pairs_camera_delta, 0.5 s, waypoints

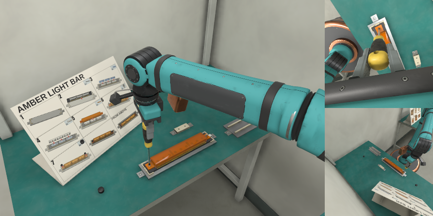R -44 70 772, 0 78 63, -36 -58 73, 31. Camera 732, -1 -78 -63

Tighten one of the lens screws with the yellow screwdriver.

position x=-1 y=+1 z=+1 rotation rx=+0.2 ry=+30.4 rz=+24.2 grip=-9
